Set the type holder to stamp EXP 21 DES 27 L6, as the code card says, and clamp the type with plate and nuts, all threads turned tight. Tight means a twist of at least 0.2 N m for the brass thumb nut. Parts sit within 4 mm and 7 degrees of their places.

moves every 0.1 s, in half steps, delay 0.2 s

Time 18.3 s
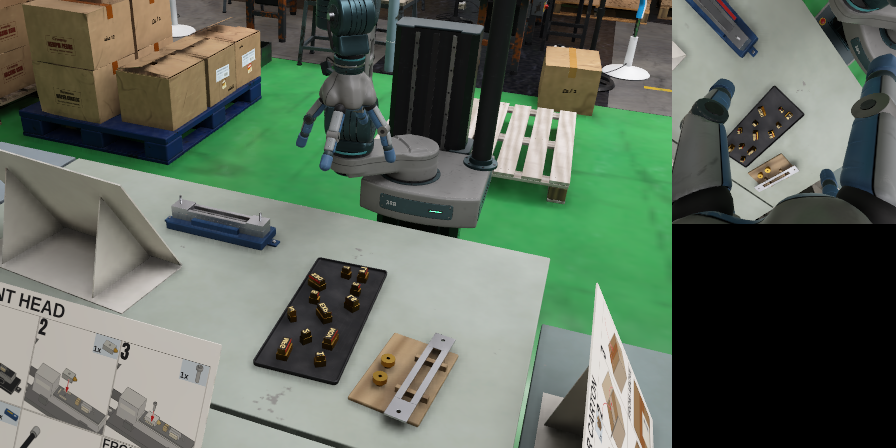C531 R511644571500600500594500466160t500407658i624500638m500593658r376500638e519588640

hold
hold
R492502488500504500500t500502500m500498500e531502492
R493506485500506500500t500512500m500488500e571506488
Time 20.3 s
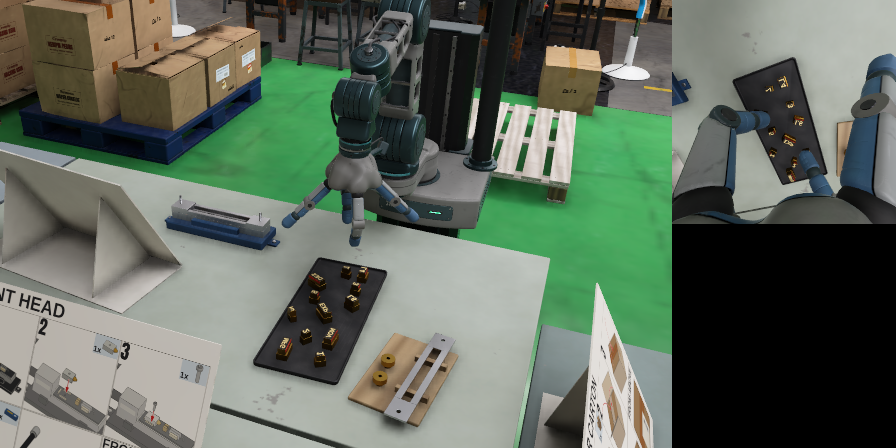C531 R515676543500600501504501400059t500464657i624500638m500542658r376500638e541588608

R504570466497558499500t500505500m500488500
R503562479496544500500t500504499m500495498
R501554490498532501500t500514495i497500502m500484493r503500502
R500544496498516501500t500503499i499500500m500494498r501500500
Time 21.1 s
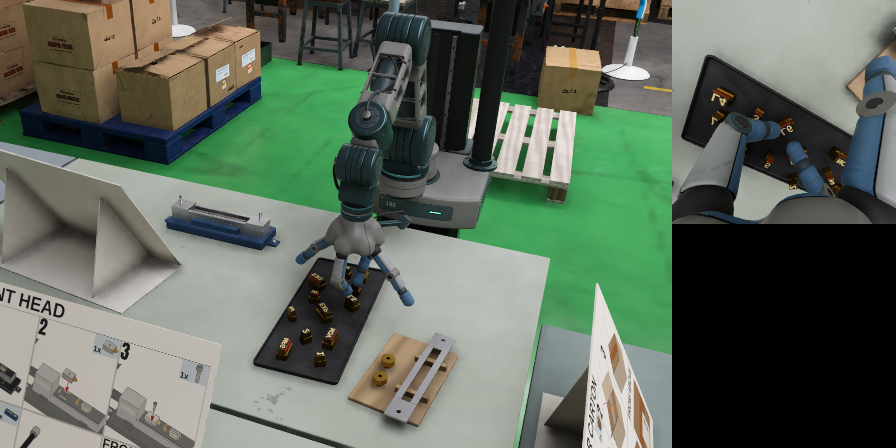C531 R516701533500600501445500417015t500482655i622500640m500516653r378500640e538593587

R500500500
hold
hold
hold
hold
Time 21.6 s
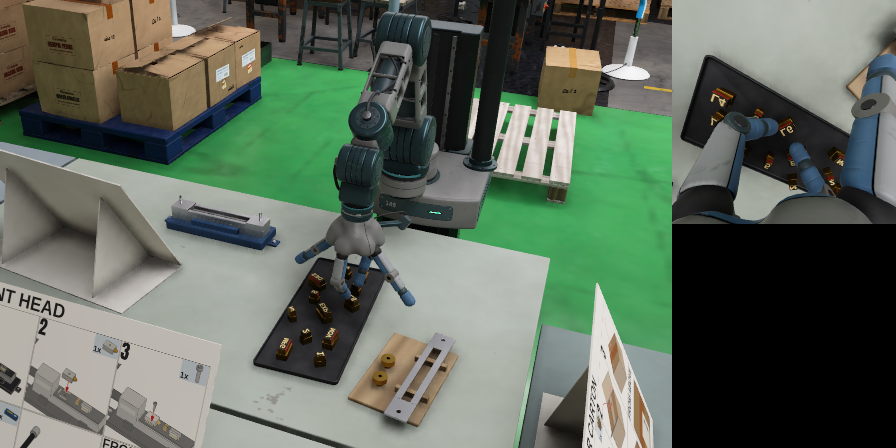C531 R516701533500600500445500416029t500476657i624500638m500524657r376500638e539593587

R499510496499504498500
R500520493499508498500
R501524494500508500500
R501524497
R500520500
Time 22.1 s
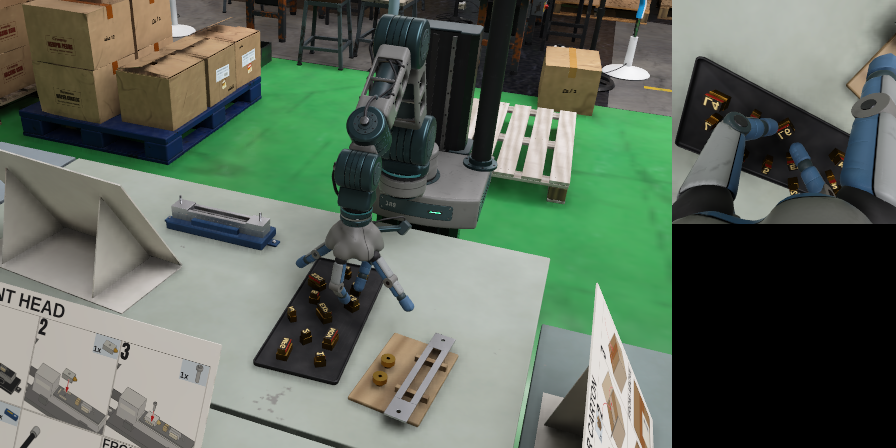C531 R516704532500600500442500419029t500476657i624500638m500524657r376500638e538594585

R500514500
hold
hold
hold
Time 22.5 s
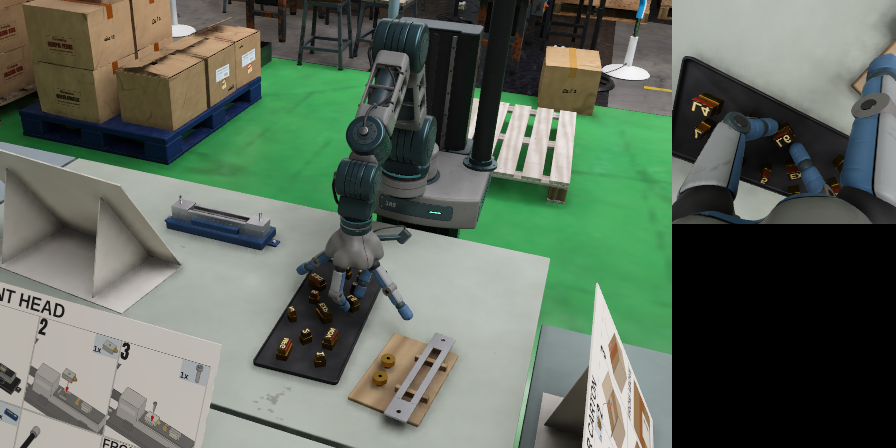C531 R517708532500600500441500419029t500476657i624500638m500524657r376500638e537595583

hold
Rt500505500m500495500
hold
Rt500505500m500495500
Rt500505500m500495500
Rt500505500m500495500
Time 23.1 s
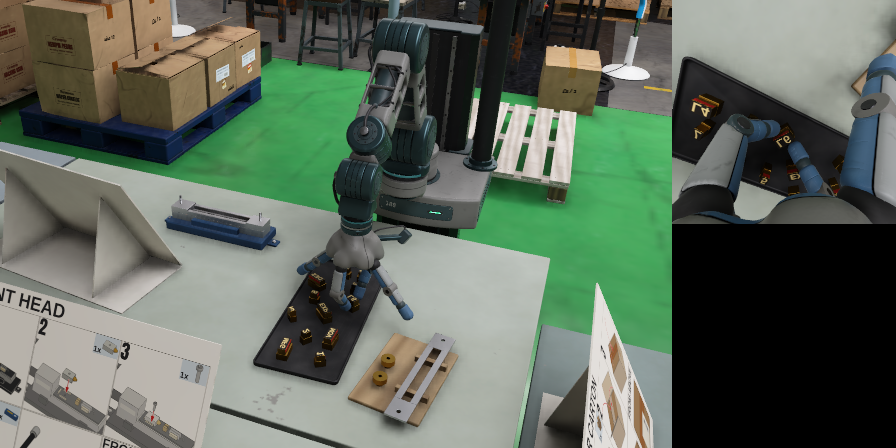C531 R517707532500600500441500419021t500480658i624500638m500521658r376500638e537595583

Rt500505500m500495500
Rt500500499m500495500
Rt500504498i499500501m500495497r501500501
Rt500509495i497500503m500488493r503500503
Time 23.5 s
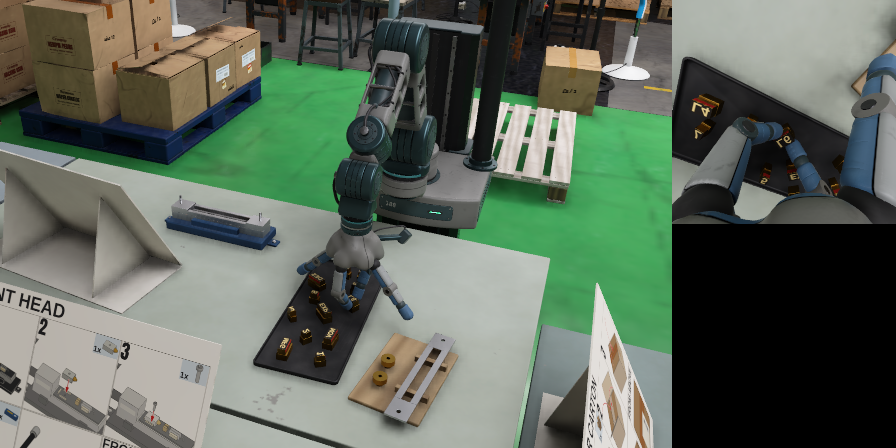C531 R517707532500600500441500419013t500484658i624500638m500517658r376500638e537595583

Rt500514493i493500506m500482489r507500506
R500482500i493500506m500481489r507500506
R498448501i493500506r507500506
R489420512500498500500i493500505r507500505
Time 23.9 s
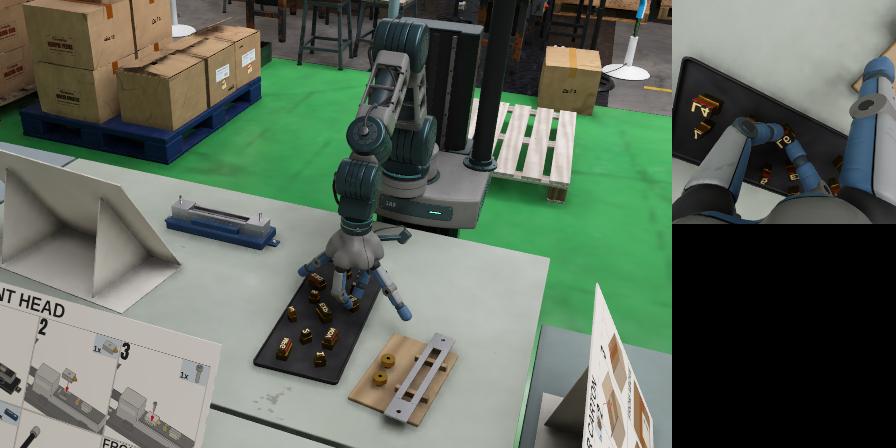C531 R517707532500600500441500419010t500486657i620500642m500515657r380500642e537595583

R475408531500494500500i493500505r507500505
R454424554500490500500i493500505r507500505
R434456574502488499500i493500505r507500505
R421484587502486499500i493500504r507500504
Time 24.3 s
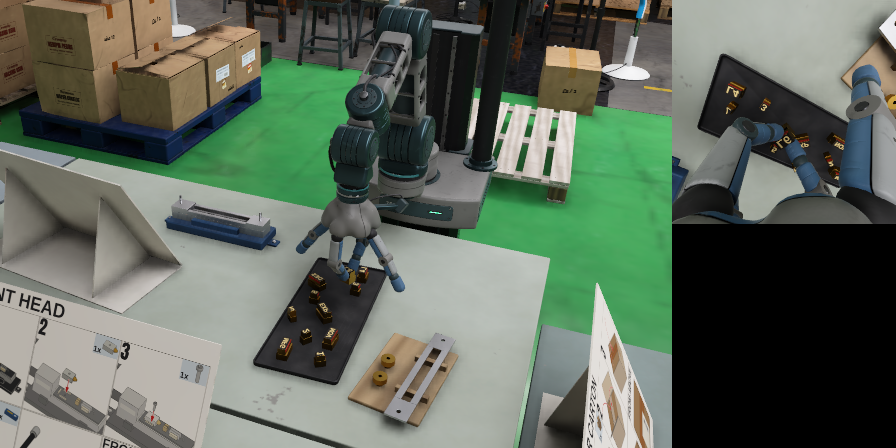C531 R513690536500600499444499417010t500486657i612500648m500515657r388500648e539591592

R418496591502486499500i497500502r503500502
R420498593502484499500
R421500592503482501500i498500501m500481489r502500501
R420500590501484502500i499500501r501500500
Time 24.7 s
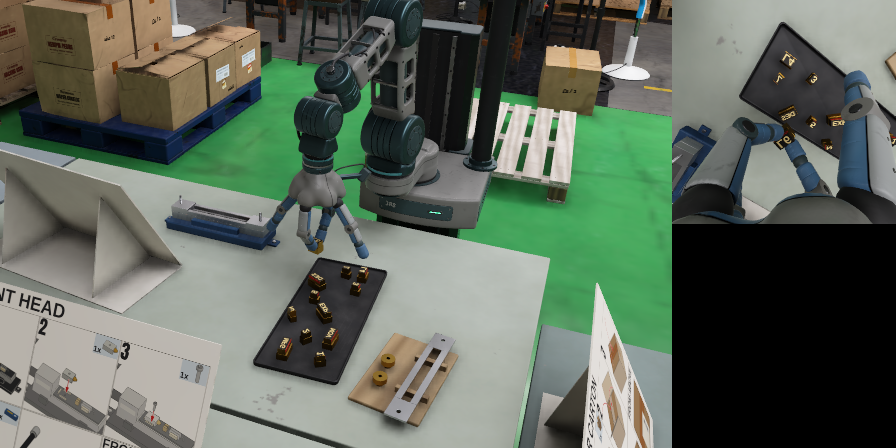C531 R496687555501600499453499412010t500486657i606500652m500515657r394500652e535589606

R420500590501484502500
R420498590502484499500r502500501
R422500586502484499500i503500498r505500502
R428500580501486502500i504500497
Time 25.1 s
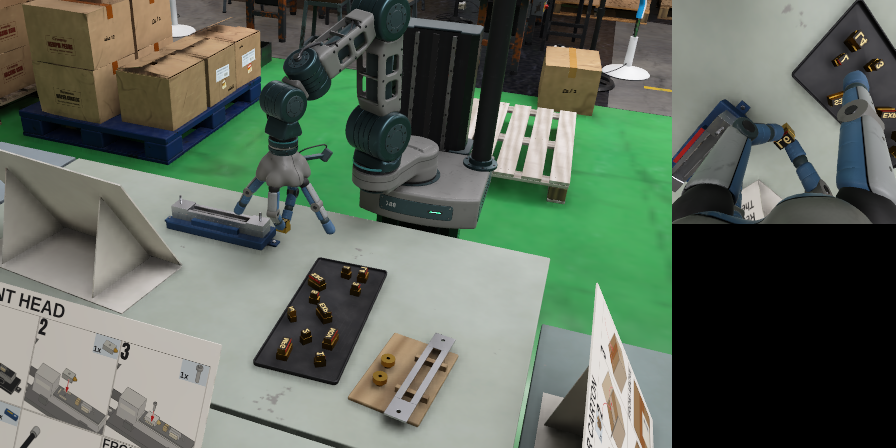C531 R479687574500600499465499406010t500486657i605500653m500515657r396500653e529588615

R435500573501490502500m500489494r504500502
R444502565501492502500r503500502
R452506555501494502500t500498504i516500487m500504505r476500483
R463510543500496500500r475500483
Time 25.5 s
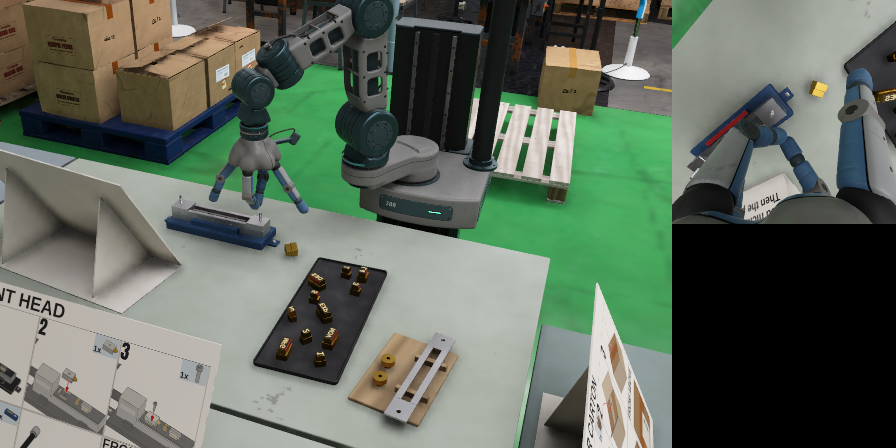C531 R464687592501600500475500403000t500492654i608500651m500506653r401500655e521588621

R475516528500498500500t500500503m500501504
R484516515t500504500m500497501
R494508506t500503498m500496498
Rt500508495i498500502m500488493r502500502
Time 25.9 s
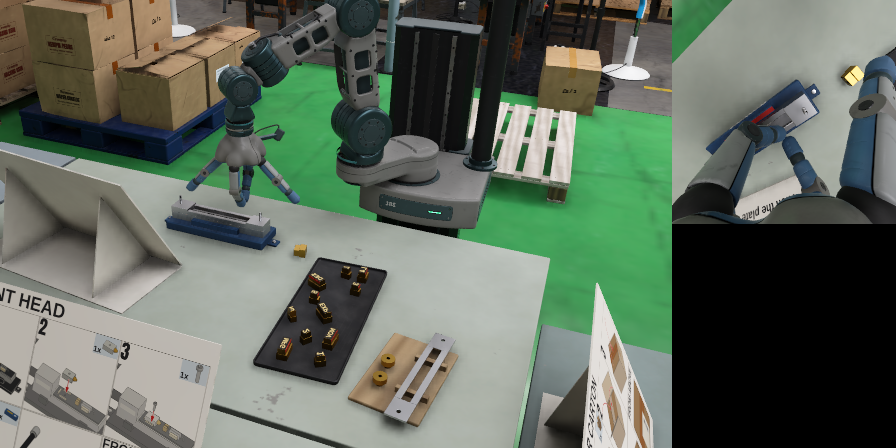C531 R456689600501600499478499403000t500491658i623500639m500509658r377500639e515589624

Rt500508496i493500506m500487493r507500506
R503500498t500504499m500494497
R526500485500496500500t500497500i497500503m500501499r503500503
R555500471500490500500t500485501i503500497m500513500r497500497
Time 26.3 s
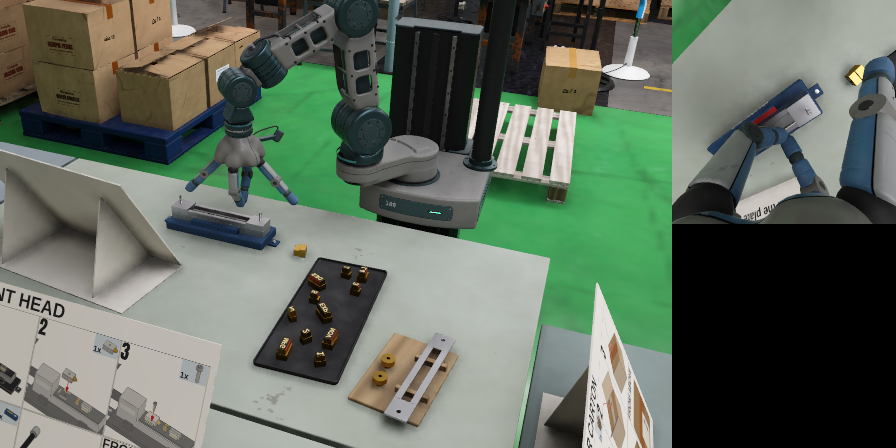C531 R456690600500600499477500403000t500493657i620500642m500507657r380500642e514589624

R580500458500484500500t500480500i506500495m500521500r494500495
R593502449500480500500t500481501i505500495m500520501
R592508450500480500500t500490500
R583514456502482499500m500505500
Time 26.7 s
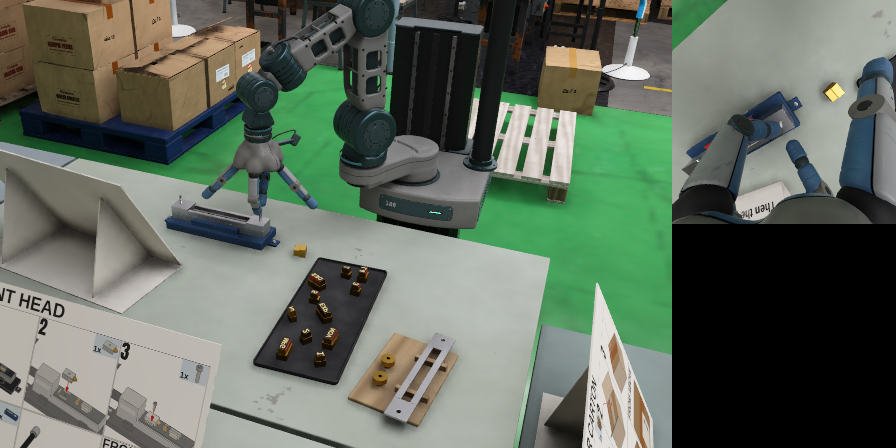C531 R469690593500600499486499401025t500477657i622500640m500521657r378500640e522588623

R565528468502484499500
R545540478500488500500
R523542488
R508538495499496498500
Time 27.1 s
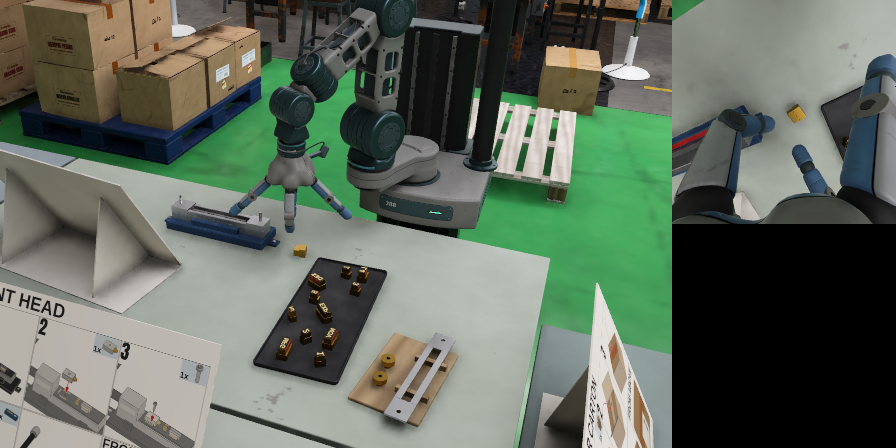C531 R486695585500600500499500400040t500470658i624500638m500529657r376500639e531588622

R502522499
R501506502500500500500
hold
R500500500
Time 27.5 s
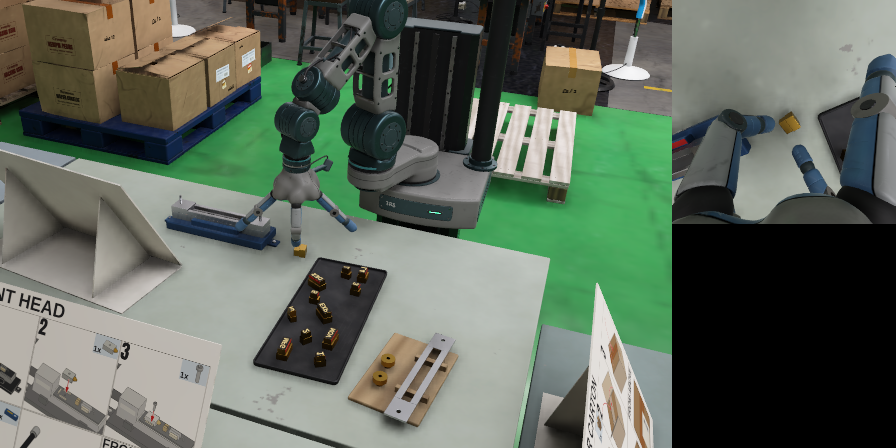C531 R487701583500600500502500400040t500470658i624500638m500529657r376500639e528588619

hold
hold
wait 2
R499506498t500502499m500497499
R499514496t500507498i498500502m500490497r502500501
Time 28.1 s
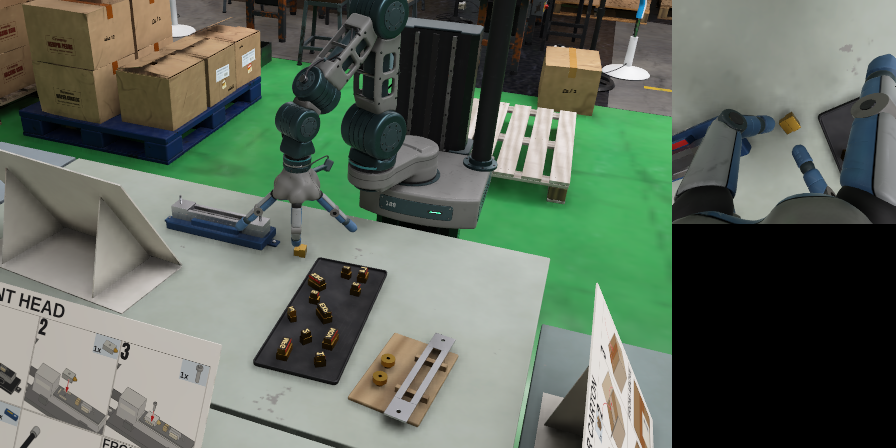C531 R488701583500600500501500400040t500470658i624500638m500529657r376500639e529588619

R501524497t500503499i499500500m500496499r500500499
R502532499t500506498i498500502m500491497r503500503
R500530500t500498502i501500499m500504502r498500499
R500526500t500497502
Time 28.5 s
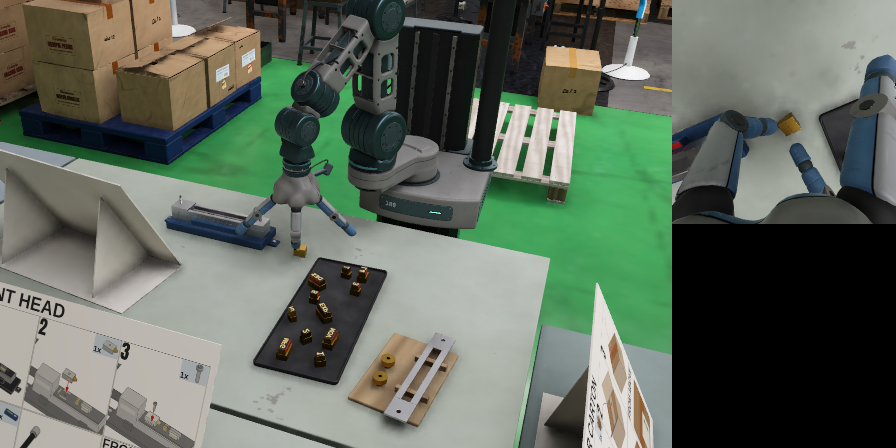C531 R488704583500600500501500400029t500475656i623500639m500523656r378500639e526588617

R500520500
R500514500
hold
hold
